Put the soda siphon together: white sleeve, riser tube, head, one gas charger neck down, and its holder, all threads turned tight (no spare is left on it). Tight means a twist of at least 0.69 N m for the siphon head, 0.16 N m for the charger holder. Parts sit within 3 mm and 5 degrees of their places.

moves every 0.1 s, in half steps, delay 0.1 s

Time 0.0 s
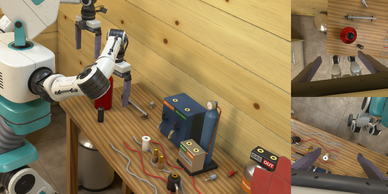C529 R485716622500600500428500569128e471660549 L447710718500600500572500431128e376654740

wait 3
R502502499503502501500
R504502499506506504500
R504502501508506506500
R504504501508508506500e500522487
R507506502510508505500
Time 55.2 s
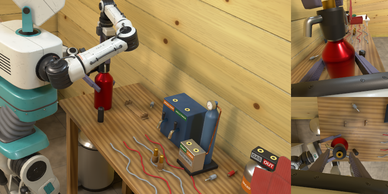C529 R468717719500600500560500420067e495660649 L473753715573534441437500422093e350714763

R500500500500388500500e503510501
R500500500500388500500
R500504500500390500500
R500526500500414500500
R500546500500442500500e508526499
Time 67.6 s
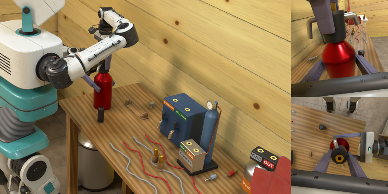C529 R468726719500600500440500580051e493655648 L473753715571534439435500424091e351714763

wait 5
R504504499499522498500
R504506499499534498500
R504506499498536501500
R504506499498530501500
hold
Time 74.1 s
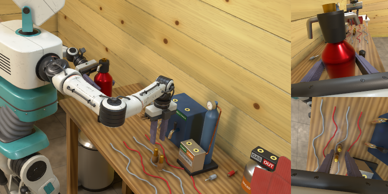C529 R534759611500600500581500558038e488687552 L473753715573534441437500422091e350714763

R500562500
R500552500
R501538502
R500524500
R500512500
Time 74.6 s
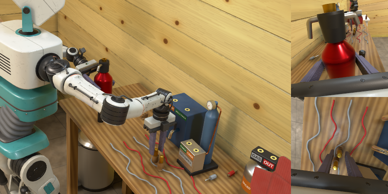C529 R534771611500600500581500559038e489687553 L473753715573534441437500422091e350714763

hold
hold
R500500500500500500474
hold
hold
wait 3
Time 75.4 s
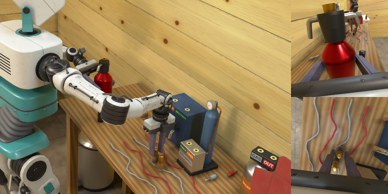C529 R534772611500600500581500558017e489687553 L473753715573534441437500422091e350714763

hold
hold
R502500499500500500495
hold
R500500500
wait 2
R499476498
R500450500
R496432508500496500500
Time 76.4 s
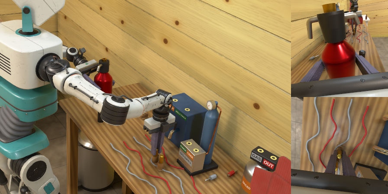C529 R534770611500600500581500559017e489687553 L473753715573534441437500422091e350714763

R490424516500492500500
R477418539500480500500
R464416562498468501500
R455420576498462501500
R452424579501462502500
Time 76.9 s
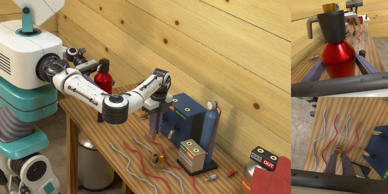C529 R528747621501600500569500572017e493683557 L473753715573534441437500422091e350714763

R450426579501460502500
R451428581501460502500
R451430581501460502500e535452560
R451432581501458502500e531444568
R450434584500458500500
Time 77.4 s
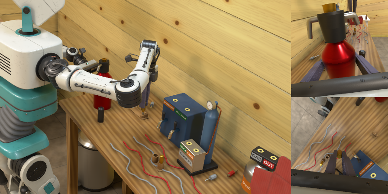C529 R515729641500600500541500591017e501675569 L473753715573534441437500422091e350714763

R448438586500458500500
R447442589501458502500
R445446590503458501500
R446452591503458501500e502450590
R444456592500458500500e495452594
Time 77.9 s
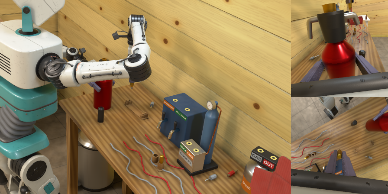C529 R501712665500600499502501600017e507661592 L473753715573534441437500422091e350714763

R443460595500458500500e489458601
R443466597502458499500e484468600
R442474599503456501500e478474600
R440478600503456501500
R441484597502458499500
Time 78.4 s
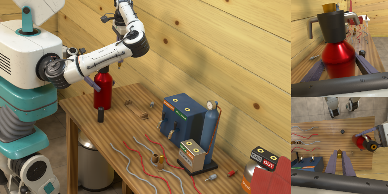C529 R485702690500600499462501593017e503650620 L473753715573534441437500422091e350714763

R443488595502460499500
R450494584502466499500
R458498571502472499500e459496568
R471498552503480501500e469496546
R480498536503486501500
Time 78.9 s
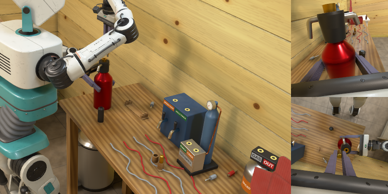C529 R471699714500600499433501574017e492648645 L473753715573534441437500422091e350714763

R491500518
R497500505500498500500
hold
hold
R500502500
R498504501
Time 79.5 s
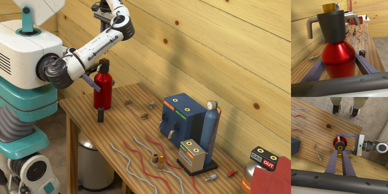C529 R468699719500600500428500570017e489648649 L473753715573534441437500422091e350714763

R498508501
R497510503
R497510503
R498510501
R500512500
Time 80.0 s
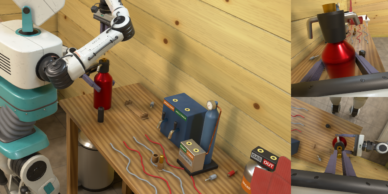C529 R467701720500600500428500570017e489649649 L473753715573534441437500422091e350714763

R502510499
R502510499
R500510500
R500510500
R500510500
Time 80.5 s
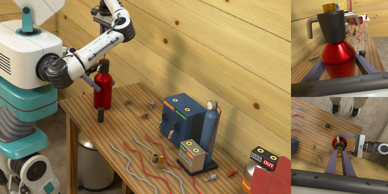C529 R467704720500600500428500570017e490650649 L473753715573534441437500422091e350714763

R500510500
R500510500
R500510500
R500510500
R500510500
